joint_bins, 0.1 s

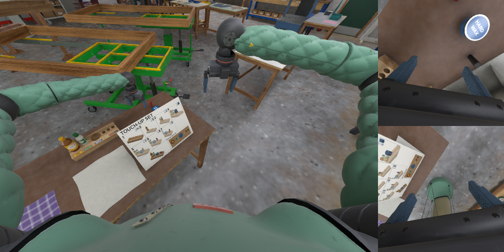R joints 88 50 -80 125 -86 98 -104, 621 -160 1289, 0 0 -100, 0 -100 0, 110. L joints 79 48 -97 89 83 -74 30, 844 332 1006, 0 0 -100, -20 -98 0, 95. Torso joints 888. Base. Head -3 52. Camera 141 -2 1640, 61 -3 -79, -5 -100 0

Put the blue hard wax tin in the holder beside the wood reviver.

128 128 128 128 128 128 128 255 128 120 128 122 129 127 130 221 127 128 128 128 128 128
